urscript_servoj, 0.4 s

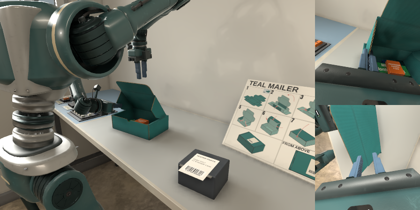R joints 119 15 -116 95 115 -71 -20, 453 -28 276, 5 0 -100, 100 -1 5, 28. L joints 72 27 -133 121 -23 -102 123, 426 112 115, 97 -4 -23, -4 -100 -3, 2. Torso joints 471. Base. Camera -274 -650 422, 77 57 -29, 59 -81 -2
servoj([2.0779, 0.2608, -2.0211, 1.6501, 2.0058, -1.2407, -0.3492]) # right
rq_move(190) # right
servoj([1.2559, 0.4634, -2.3245, 2.1162, -0.4038, -1.7760, 2.1507]) # left
rq_move(250) # left
set_torso([0.471])
set_base([0.000, 0.000, 0.0000])

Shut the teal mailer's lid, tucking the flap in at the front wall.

servoj([2.0577, 0.2460, -2.0320, 1.6461, 1.9937, -1.2180, -0.3442]) # right
servoj([1.2572, 0.4653, -2.3228, 2.1177, -0.3994, -1.7725, 2.1514]) # left
rq_move(255) # left
set_base([0.000, 0.000, -0.0001])
